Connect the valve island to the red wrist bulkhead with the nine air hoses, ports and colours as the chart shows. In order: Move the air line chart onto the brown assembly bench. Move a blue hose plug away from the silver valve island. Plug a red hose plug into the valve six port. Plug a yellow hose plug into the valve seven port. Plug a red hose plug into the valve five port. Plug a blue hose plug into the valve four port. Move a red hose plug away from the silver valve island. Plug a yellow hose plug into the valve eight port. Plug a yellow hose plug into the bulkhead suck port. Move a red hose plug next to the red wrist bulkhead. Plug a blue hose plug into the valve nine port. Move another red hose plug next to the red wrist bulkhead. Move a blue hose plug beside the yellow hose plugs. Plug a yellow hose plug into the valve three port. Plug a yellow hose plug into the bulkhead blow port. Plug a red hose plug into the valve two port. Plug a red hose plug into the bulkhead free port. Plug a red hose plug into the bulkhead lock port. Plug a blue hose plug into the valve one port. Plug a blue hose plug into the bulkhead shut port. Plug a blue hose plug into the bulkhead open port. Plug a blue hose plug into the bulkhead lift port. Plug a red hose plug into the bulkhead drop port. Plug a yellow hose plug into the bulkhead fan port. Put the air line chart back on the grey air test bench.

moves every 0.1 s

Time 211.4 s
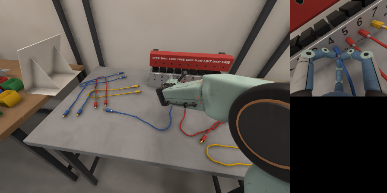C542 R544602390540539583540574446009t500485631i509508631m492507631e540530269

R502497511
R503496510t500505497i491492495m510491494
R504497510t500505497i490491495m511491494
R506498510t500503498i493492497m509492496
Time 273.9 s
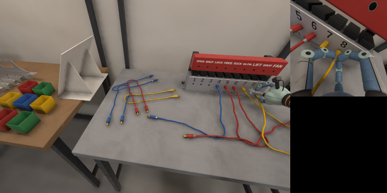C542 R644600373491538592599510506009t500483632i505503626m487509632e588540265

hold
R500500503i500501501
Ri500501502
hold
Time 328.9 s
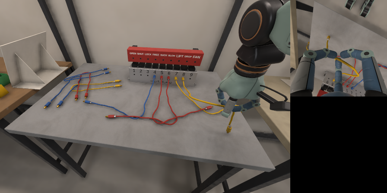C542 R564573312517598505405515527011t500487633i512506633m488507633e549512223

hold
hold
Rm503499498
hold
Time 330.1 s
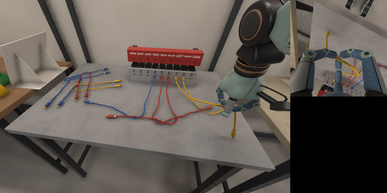C542 R564573312517598505405515527011t500487632i512506633m488507633e549512223

hold
hold
hold
hold
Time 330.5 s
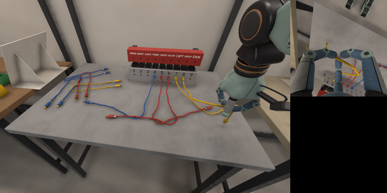C542 R564573312517598505405515527010t500487632i512506633m489506632e549512223

hold
hold
hold
hold
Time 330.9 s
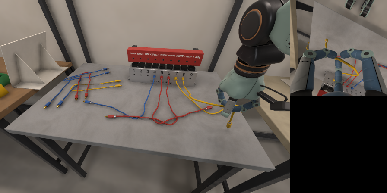C542 R564573312517598505405515527010t500487632i512506633m489506632e549512223

Rt500500501
hold
Rm503500499
hold
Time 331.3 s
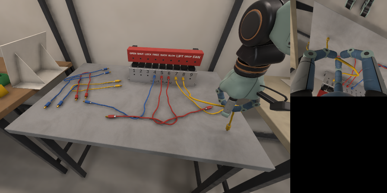C542 R564573312517598505405515527010t500487633i512506633m489506633e549512223

hold
Rm503500498
hold
hold
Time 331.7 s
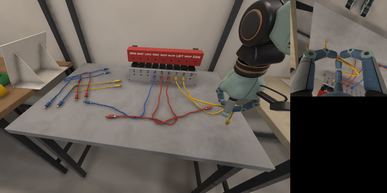C542 R564573312517598505405515527010t500487633i512506633m489507633e549512223

hold
hold
Rt500500499
hold
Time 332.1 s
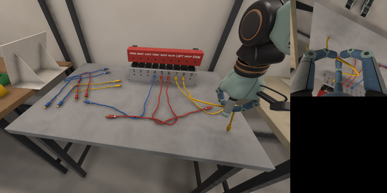C542 R564573312517598505405515527010t500487633i512506633m488507633e549512223

hold
hold
hold
Rt500499501m502499498
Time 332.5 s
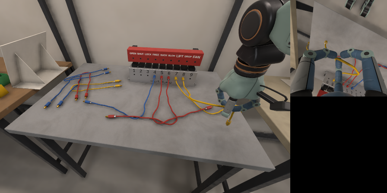C542 R564573312517598505405515527010t500487632i512506633m489507633e549512223

hold
hold
hold
hold
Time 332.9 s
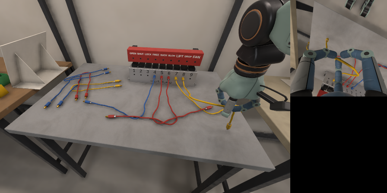C542 R564573312517598505405515527011t500487633i512506633m488506632e549512223

hold
hold
hold
Rm503500498
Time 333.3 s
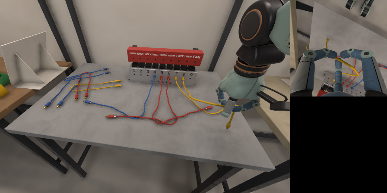C542 R564573312517598505405515527011t500487633i512506633m488506632e549512223

hold
hold
hold
hold
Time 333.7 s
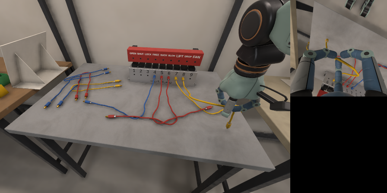C542 R564573312517598505405515527011t500487633i512506633m488507632e549512223

hold
hold
Rm504500498
hold
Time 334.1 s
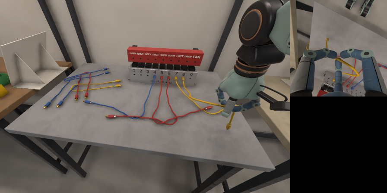C542 R564573312517598505405515527011t500487633i512506633m488507632e549512223

hold
hold
hold
hold
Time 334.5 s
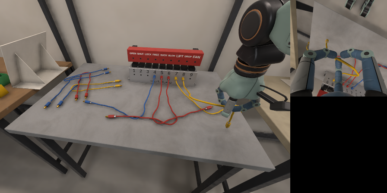C542 R564573312517598505405515527011t500487633i512506633m489507632e549512223

Rm503500499
hold
hold
hold
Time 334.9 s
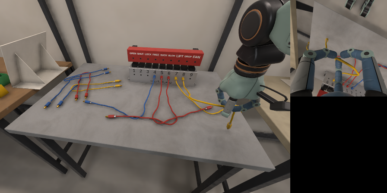C542 R564573312517598505405515527011t500487633i512506633m488507633e549512223

hold
Rm504499498
hold
hold
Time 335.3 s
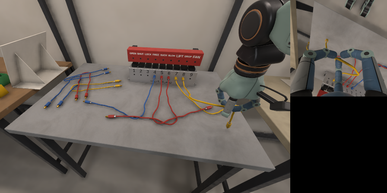C542 R564573312517598505405515527010t500487633i512506633m489507633e549512223

hold
hold
hold
Rm503500498
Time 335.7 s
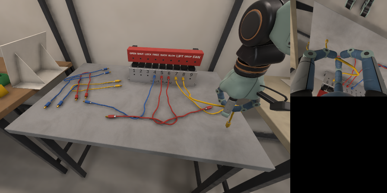C542 R564573312517598505405515527010t500487633i512506633m489507633e549512223

hold
hold
R495507500499502503500
R488515500498504507500
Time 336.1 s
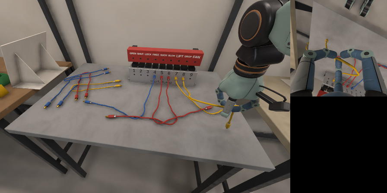C542 R563574312516599504405514528010t500487633i512506633m489507633e549512223

R483521501498505509500
R479524502498506509500
R477525502499506509500m502500498
R476525502499505508500
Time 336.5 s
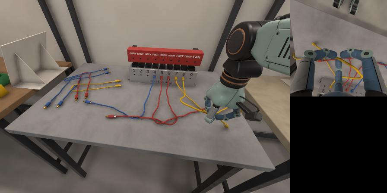C542 R555583313504600500406504535010t500487633i512506633m489507633e549512226

R477525502499504507500
R479527502500504505500
R482528501500503504500
R484529501500502503500
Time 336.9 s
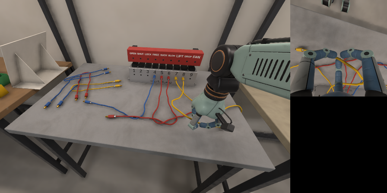C542 R544596314495600500409496541011t500487632i512506633m488507632e550513230

R486530501500501500500m503499499
R489530501501500498500
R492527500501500497500
R495522500501500496500
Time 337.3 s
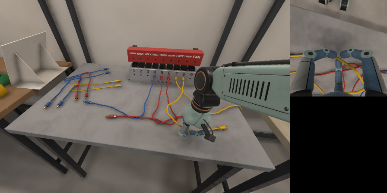C542 R540610314497600500409498542010t500487633i512506633m489507633e549514234

R497512500501500497500t500500501m502499498
hold
hold
R500500500
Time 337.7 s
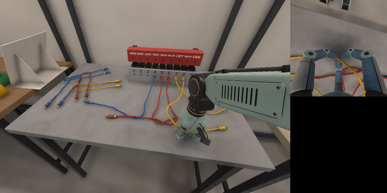C542 R539613314500600501409500542010t500487633i512506633m489507633e549514236

hold
hold
R500502500t500493500i505503500m497502498
R500503500t500479501i515509500m485509498
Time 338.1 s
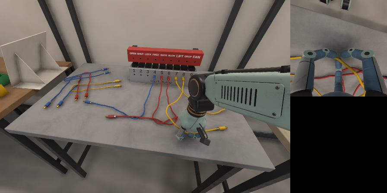C542 R539613314500600501409500542016t500484633i514507632m487507632e549514236

R500503500t500471504i519511505m477514503
R500502500t500481503i515509505m481511505
Rt500495502m491505505
Rt500503500m499500502
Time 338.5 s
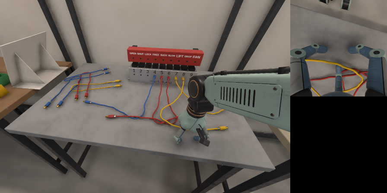C542 R539614314500600501409500542058t500462637i531517637m467519636e549514236

Rt500504500m502499501
hold
hold
Rt500499501
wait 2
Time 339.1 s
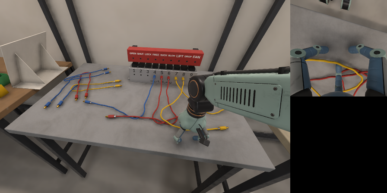C542 R539614314500600501409500542056t500464637i531518637m469518637e549514236

R500499503
R500497506
R499494507
R499489507
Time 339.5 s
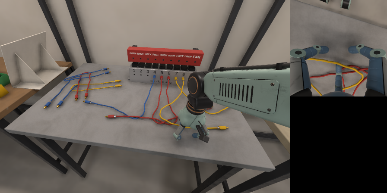C542 R539612317500600501409500542056t500464638i531518637m469518637e549515237

R500482505
R500477502
R500474500
R500475500
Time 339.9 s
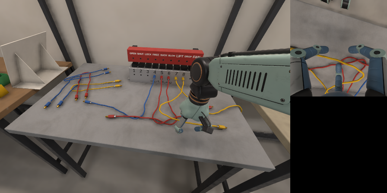C542 R539601318500600501409500542056t500464638i531518637m469518637e549514235

R500485501
R499495501
hold
hold
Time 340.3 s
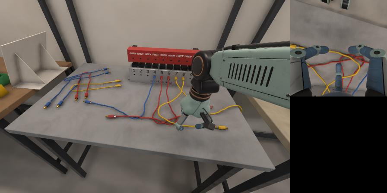C542 R539599318500600501409500542056t500464638i531518637m469518637e549514234

hold
hold
R511497503498499496500t500512495i490494495m510494495
R523493506497497491500
R532491510496494485500t500510496i491495496m509495496
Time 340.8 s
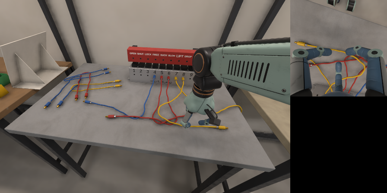C542 R546597319509600498408510539037t500474633i523513633m477513633e549514236

R537489512494492479500i495497499m505497499
R537490512493491477500
R536493511493491476500t500502500i498499500
R535501509493491477500
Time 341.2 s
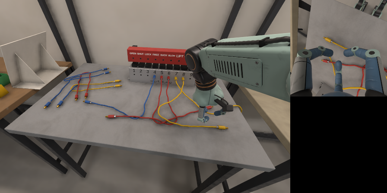C542 R561593323538592491411539526030t500476633i520511633m480511633e548517245

R534510508494491478500
R524519504495493482500
R513523500497495488500
R505516499498497493500
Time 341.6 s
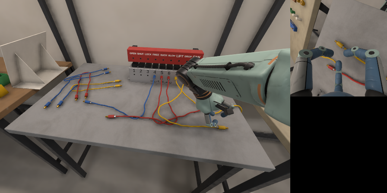C542 R573600325561578490423562512029t500478633i519511633m481511633e547520251

hold
R500501500
hold
hold
R508505499
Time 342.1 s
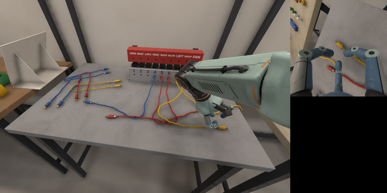C542 R573601325563577490424563512028t500478633i519511633m481511633e546520252

R516510497500499500500
R519514497500498500500
R518516497501498500500
R515520497500498500500
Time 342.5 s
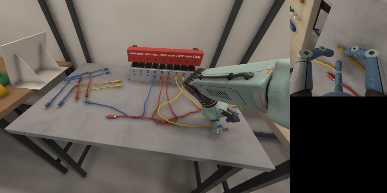C542 R581608324563577491423563510028t500478633i519511633m481511633e548520252

R510522498
R505517500
R502510500
R501505499
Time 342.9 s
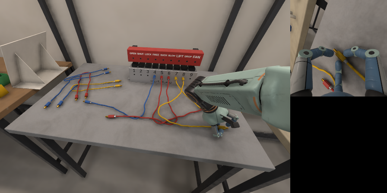C542 R583614324563577492423564509028t500478633i519510633m481510632e548521254

hold
R501502500500500500500
Ri500502500
Rm501502501
hold
Rt500505500i496499501m505499501
R501504499m505498500
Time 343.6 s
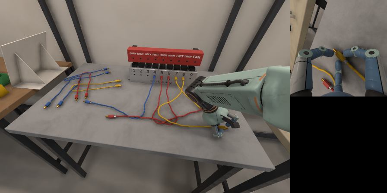C542 R583614324563578492423563510026t500479633i519510632m481510633e548521254

R501506499t500505500m505498500
Rt500500499i499501499m502500499
R501505500t500503498i494499497m507498497
Rt500508495i488496493m512496492
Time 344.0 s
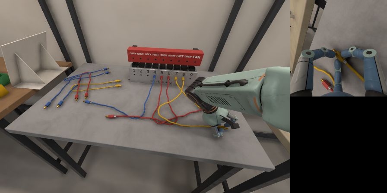C542 R583614324562578492423563510017t500483632i516506631m485506631e548521255

R501503500t500512492i483493489m517493488
R501500500i484494490m515494489
R501497500t500510494i485495491m514495491
R501493500t500508495i487496492m513495492
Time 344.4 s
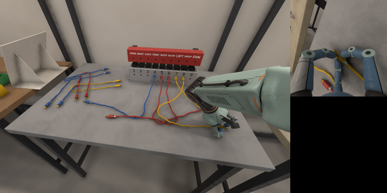C542 R583614323563578492423563510014t500485631i515506631m486505631e548521254

R500489500t500506496i488496493m511496493
R500487500t500504497i490496494m510497494
R500486500t500502498i491497495m508498495
R500490500t500502499i492498496m507498496
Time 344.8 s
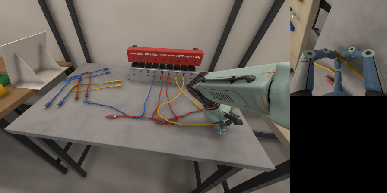C542 R583609323563577492423563510014t500486631i514506631m486505632e548520252

Rt500501499i493498496m507499496
Rm506499496
Ri494499497m506500497
R500502500t500501500
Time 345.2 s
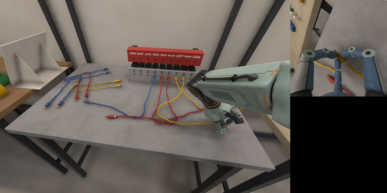C542 R583608323563577492423563510014t500486631i514506632m486505632e548520252

R500508500i494499496
R500514500t500500499
R500515500t500500499
R500513500
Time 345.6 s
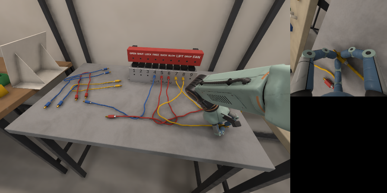C542 R583613323563577492423564509014t500486631i514506631m486506632e548521254

R500507500i493498496m507499496
Rt500501500i492498495m508499495
R500501499t500502499i491498495m509499495
hold
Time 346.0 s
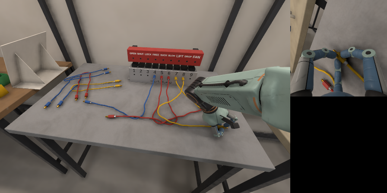C542 R583614323563577492423563510014t500485631i514506631m486505631e548521254

Rt500502499i493498496m507499496
Rt500501500i498499499m502500499
Rt500499500i501501500m499501500
Rt500496500i503502500m497502500
Rt500495500i504503500m496503500
hold
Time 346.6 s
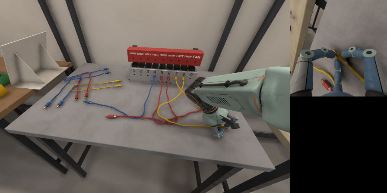C542 R583614323563577492423563510018t500482631i516506630m485506631e548521254

Ri503502501m497502501
Ri503502501m497502501
Ri503502501m497502501
Ri503503501
Rm498503501
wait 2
Ri501503501
hold
R500498500
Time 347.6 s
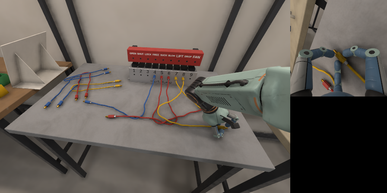C542 R583614323563578492423563510025t500480631i520508631m481508631e548521254

R498493501i501503502
R489484502i500501501
R479476503t500499501i499500501m500501501
R476474503t500498501
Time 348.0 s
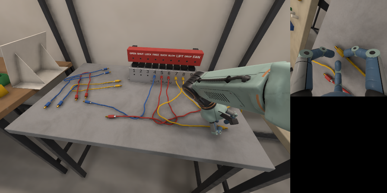C542 R579608324563577492423563510027t500480631i520510632m480510632e548520252

R477475503
R486485501
R496496500i500501500m501501500
hold
